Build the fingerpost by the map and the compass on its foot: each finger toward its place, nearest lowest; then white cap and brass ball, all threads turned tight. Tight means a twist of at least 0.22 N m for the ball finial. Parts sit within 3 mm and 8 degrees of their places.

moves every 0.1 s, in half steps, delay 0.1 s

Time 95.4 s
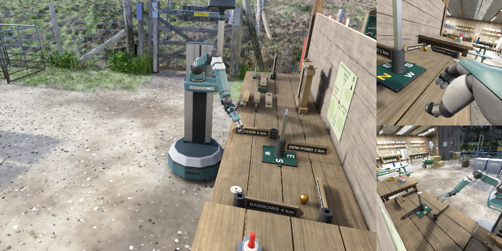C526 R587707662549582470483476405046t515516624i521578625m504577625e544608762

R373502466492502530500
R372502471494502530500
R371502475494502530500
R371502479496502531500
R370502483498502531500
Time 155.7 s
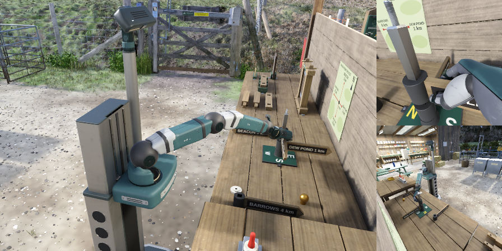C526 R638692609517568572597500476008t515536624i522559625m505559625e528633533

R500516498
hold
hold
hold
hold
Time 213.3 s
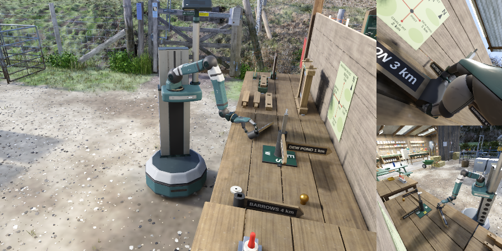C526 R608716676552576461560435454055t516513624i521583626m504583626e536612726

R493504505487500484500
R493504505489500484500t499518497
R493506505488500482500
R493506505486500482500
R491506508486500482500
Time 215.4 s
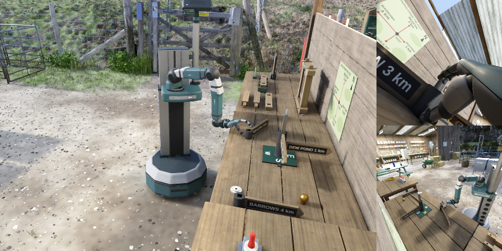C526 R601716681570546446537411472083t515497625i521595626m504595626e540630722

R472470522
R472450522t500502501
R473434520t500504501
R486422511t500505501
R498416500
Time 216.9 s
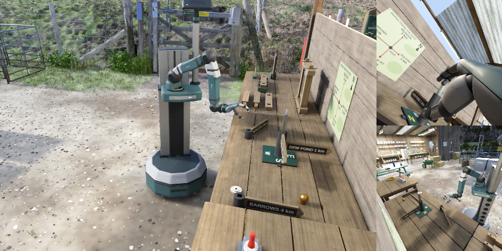C526 R599691692574550456537414465065t515507625i521586626m504587626e533603731

R551514604544476495500t500502500i501499500m500499500
R549516611546476497500t500506500i500496500m500497500
R542514616549478498500t500500499i500499500m500499500
R536514619549478500500t500505499i500496499m500497499
R533514622547480503500t500497500i500501500m500501500
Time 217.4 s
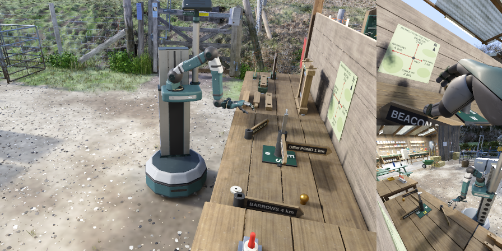C526 R611696721581558494544432442057t515512624i521583626m504584626e538600743

R526514621548480505500
R520512622548482507500
R515512624549484509500
R507514625549486513500
R500512624547486513500
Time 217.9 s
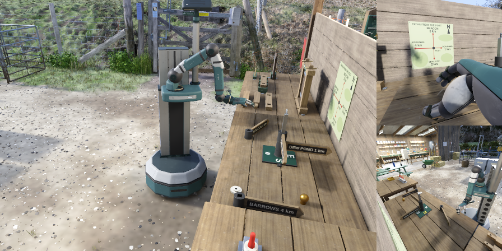C526 R617699753577556532557464426060t515509625i521584626m504585626e541597758

R495510617544488514500
R492510604538492515500
R492508581529494513500
R491506559520496510500
R495504534511498506500
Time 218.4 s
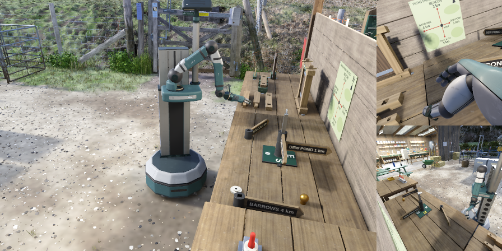C526 R616702780567549555565496424060t515509625i521584626m504585626e540594771

hold
hold
hold
B503500496
B512500485
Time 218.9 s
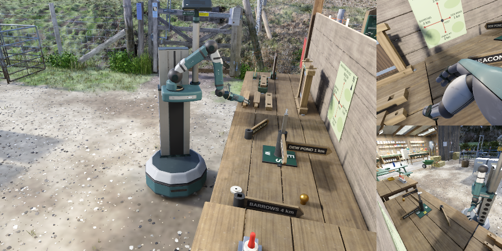C526 R615702783566548557566500425060t515509625i521584626m504585626e540594773

B526499468
R499500494 B540498452
B550497440
R500498498 B556497434
R500498500 B559496429
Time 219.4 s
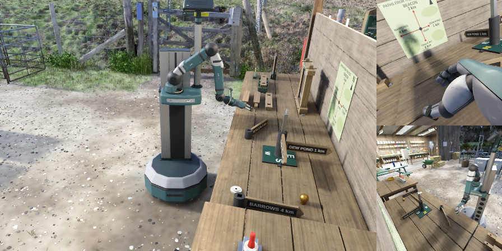C526 R614702743574549546553500415060t515509625i521584626m504585626e539594749

B558496430
B554497434
B547497445
B535498458
B523499473
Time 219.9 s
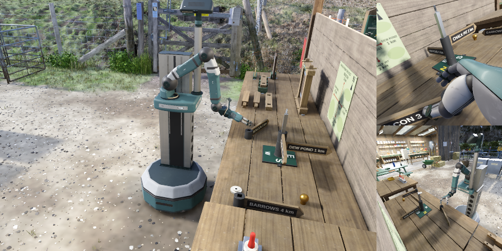C526 R600702683583548528532500405060t515509625i521584626m504585626e528594706

R501500504 B510499492
R501500506 B509500507
B517500522
B532501536
R499500496 B544501551
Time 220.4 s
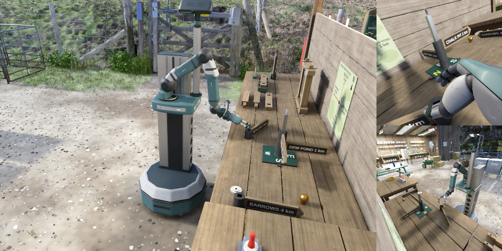C526 R598702676583548529533500406060t515509625i521584626m504585626e525594696

R500500502500500500500 B553503562
B560504571
B565504576
R502500500 B566504576
B565505576
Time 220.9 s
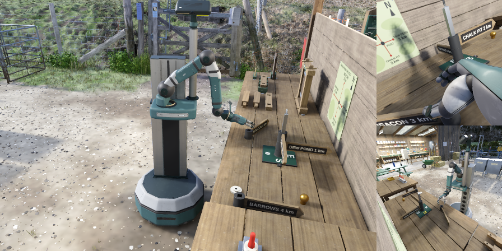C526 R604702679574548547554500416060t515509625i521584626m504585626e528594682

R500500502 B561504573
B555504564
B547503553
B536502541
R500500500 B523501525
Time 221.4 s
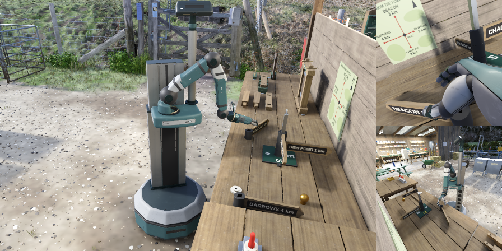C526 R609702684560548564573500431060t515509625i521584626m504585626e534594668

B511501512
R500500498
hold
hold
hold
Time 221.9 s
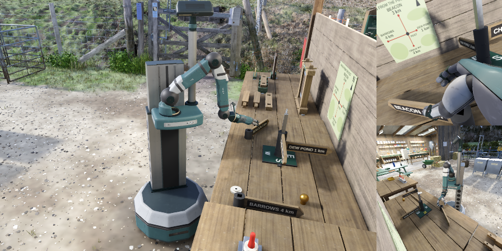C526 R610702684558548565575500433060t515509625i521584626m504585626e536594665

R498524500 B500500500
R498548502
R500558502
R500556502
R498554500
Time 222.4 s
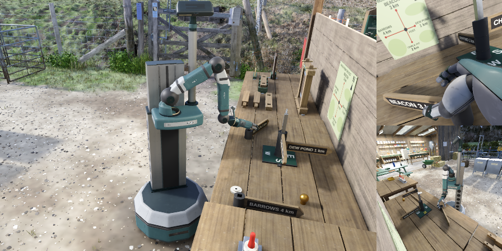C526 R610711685558548565575500433060t515509625i521584626m504585626e541600666

R500552500
R500546498
R500540498
R500524498
R500510500
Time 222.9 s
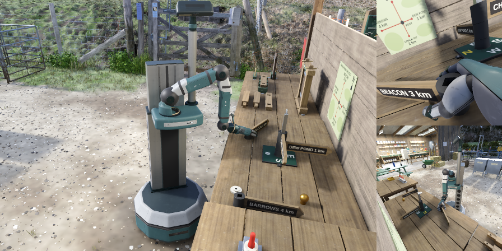C526 R610724685558548565575500433060t515509625i521584626m504585626e548612667

hold
hold
Rt500504500i500496500m500495500
hold
Rt500504500i500496500m500495500
Rt500504500i500495500m500494500
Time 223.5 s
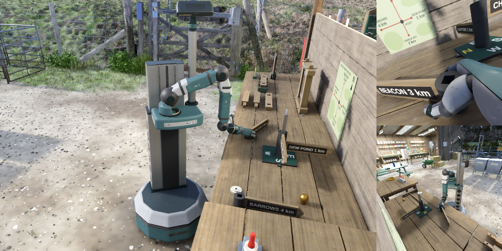C526 R610724685558548565575500433053t515512625i521581626m504581626e548614667

Rt500504500i500495500m500494500
Rt500504500i500495500m500494500
Rt500504500i500494500m500494500
Rt499504500i500499500m500494500
Rt499504500i500501500m500494500
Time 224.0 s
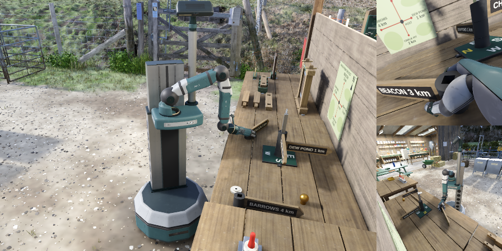C526 R610724685558548565575500433040t516517625i521574626m504572626e548614667

Rt500505500m500494500
Rt500505500m500494500
Rt500505500m500494500
Rt500505500m500494500
Rt500505500m500494500
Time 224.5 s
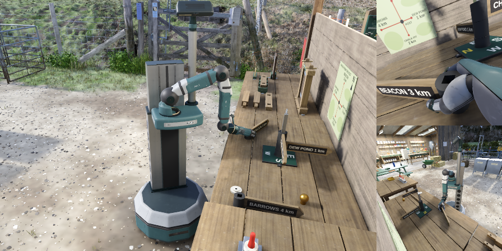C526 R610724685558548565575500434030t515524625i521576626m504563626e548614667

Rt500506500m500499500
Rt500501500i500498500m500498499
Rt501510497i500491498m500494497
Rt502520493i500484496m501490495
Rt502526489i500482495m501488494
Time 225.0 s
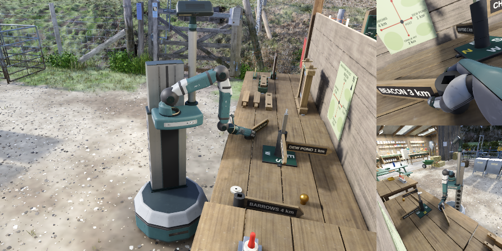C526 R610724685558548565575500433020t516531624i521571625m504561626e548614667

Rt501521492i500489497m501488494
Rt501519493i500494499m500486494
hold
R498492500t501519493
R500478498
R500454498
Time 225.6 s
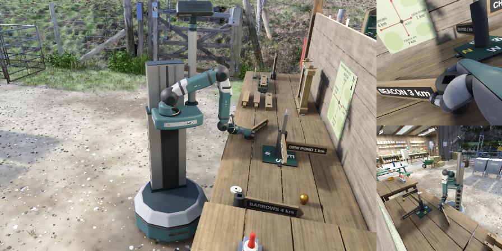C526 R610724685558548565575500433011t516535622i521563623m503560625e548613667

R500430498
R500410498
R501402496
R506400489500502500500t504520493m502485493
R516400478500504500500
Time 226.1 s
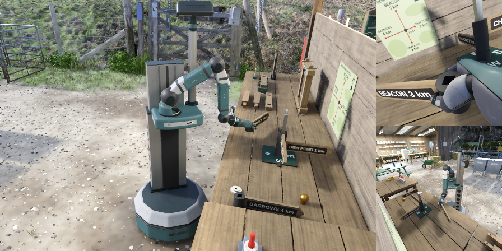C526 R610707684559548565574500433011t514535622i521562623m503560625e539598666

R526398468500506500500
R531398459498508500500
R532398455498508500500
R530400455500510500500
R529400453500510500500
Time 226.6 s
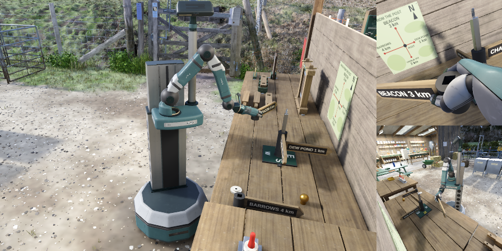C526 R617681676562549561570500429011t514535622i521562623m503559625e522580660

R529398451500510500500
R529398449498510500500i499497500m501485492
R527400450498508500500
R527400450500508500500
R526400448500510500500
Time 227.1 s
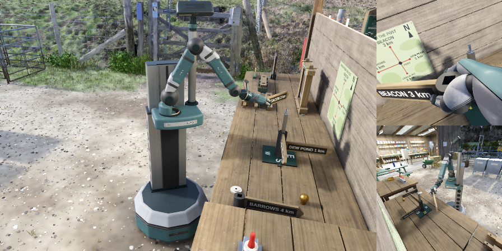C526 R625656664567549556564500423011t514535622i520563623m502559625e507571656

R524402448500510500500
R522406449500508498500
R518420456498508498500
R513436465498506500500
R507456476
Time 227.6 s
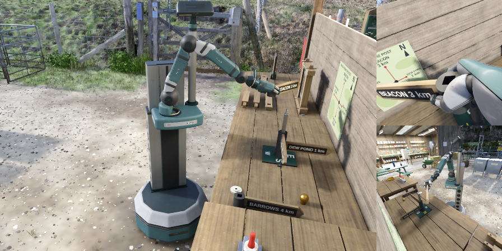C526 R631633651571548551558500419011t514535622i520564623m502559625e499567654

R502478487500502500500
hold
hold
hold
B502500498
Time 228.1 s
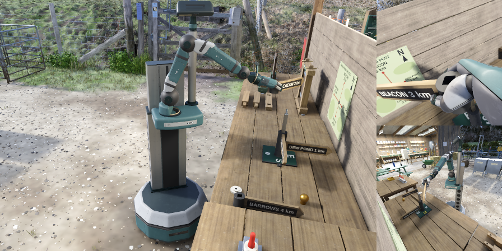C526 R633628648572548550557500418011t514535622i520564623m502559625e498567654

Rt504519493i500495499m503484492 B508500490
B517500477
B527499464
R496496493 B535498453
B543498444
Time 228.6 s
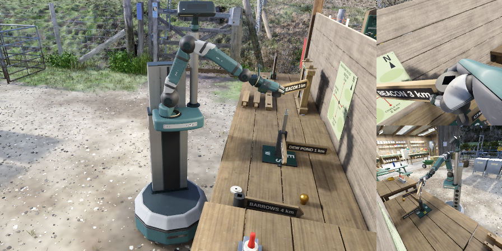C526 R632628628576548544550500413011t515535622i520563623m506559625e498567646

B549497437
B554497430
R497496496500500500500 B558496424
R495494497 B560495421
B562495418
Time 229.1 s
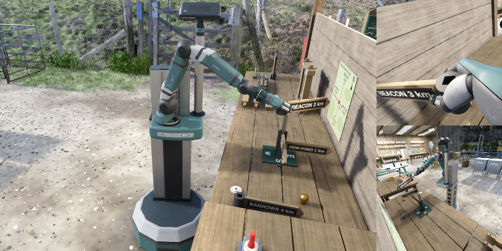C526 R620628561584548524527500404011t515535622i520563623m506559625e495567614

B562495421
B560496424
B557496427
B553496432
B547497439
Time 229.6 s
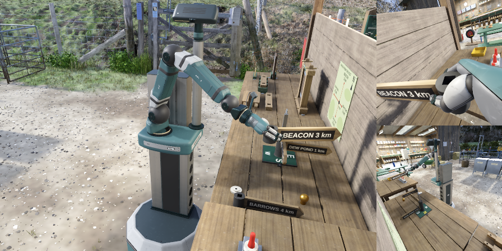C526 R586628491588548499499500400011t515535622i520563623m506559625e481567577

B540497449
R499494504 B532498460
B524499471
Rt504520493i500496499m499484491 B515499483
R499496504 B507499493
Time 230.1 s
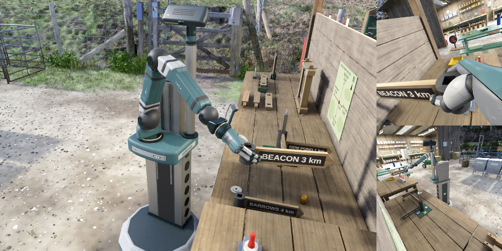C526 R560628458586548486483500401011t515535622i520563623m506559625e467567556

R499496504 B507499505
B515499519
B527500535
R497496496 B539501551
B548502563
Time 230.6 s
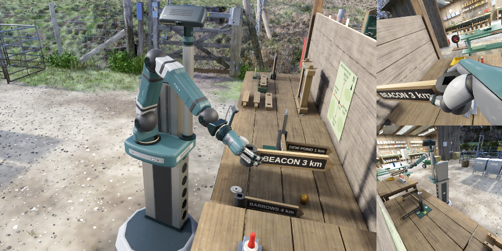C526 R562628456587548490489500401011t515534622i520562623m502558625e465567550

R500496502 B554503572
R498496500500500502500 B559504579
B562505582
R498496502 B563505582
B561505579
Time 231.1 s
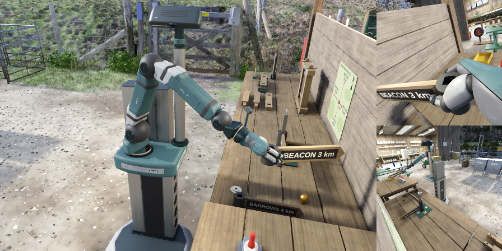C526 R582628461586549513515500401011t515534622i520562623m502558625e463567527

B557505573
R498496500 B551504565
Ri500497500 B543503554
B534503542
R496494501 B523502528
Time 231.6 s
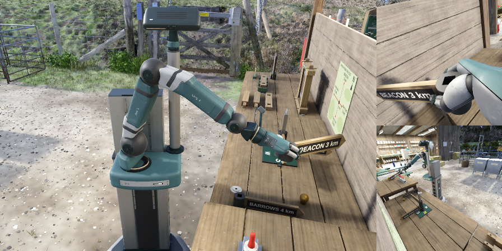C526 R598628470581549533538500407011t515534622i520563623m502558625e467567505

R496494501 B511502512
R495494497 B503501504
B501501509
B502501520
R498496500 B504502531
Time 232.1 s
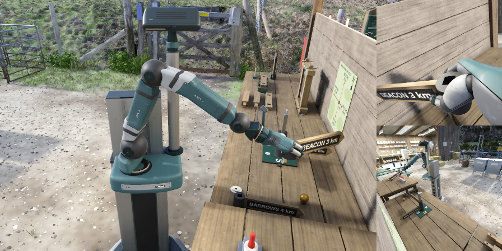C526 R600628473579549537543500410011t515534622i520564624m502558625e468567500

B505502539
B506502547
B507502555
R498496500 B508502562
B509502567
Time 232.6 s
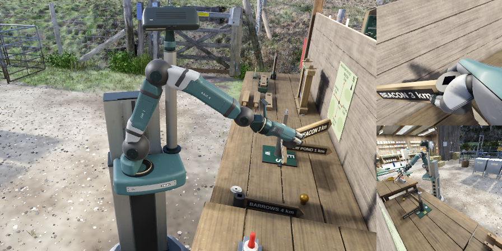C526 R607628498571549550557500418011t515534622i520564624m502558625e472567502

R498496500t503520493m502484490 B509502572
R498494500 B510502577
B510502580
B510502582
R496496499500500500500 B510502583
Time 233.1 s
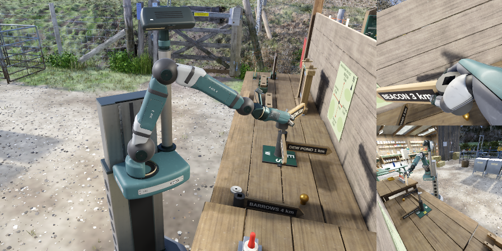C526 R609628540555549568578500437011t515534622i520564624m500558624e478567506

B510502583
B510502582
B510502579
B509502575
B508502571
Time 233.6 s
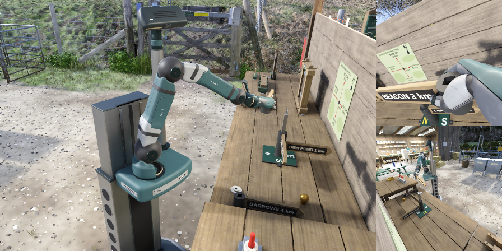C526 R597628583532548581593500463011t515534622i520564624m500558624e482567512

B507502565
Rt502520493m505483491 B506502559
R499494496 B506502551
B505502544
B503502535
